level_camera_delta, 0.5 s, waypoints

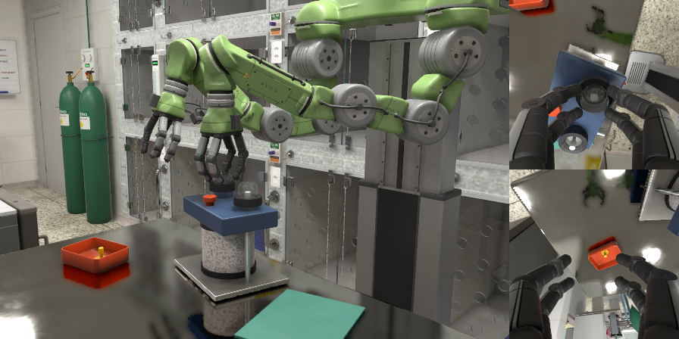R -244 177 1157, -30 94 -17, 48 0 -88, 59, tips 18 -38 147, 18 37 147, -18 38 147, -18 -37 147. L -71 207 1020, 1 100 0, 64 -1 77, 33, tips 18 24 146, 18 -24 146, -18 -24 145, -18 23 146. Base. Camera 1315, 0 19 98, 100 0 0

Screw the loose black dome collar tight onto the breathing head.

R500500500500500500501t500500500i500500500m500500500r500500500 L500519501500500500515t500506501i500493501m500493501r500507501 B500500500
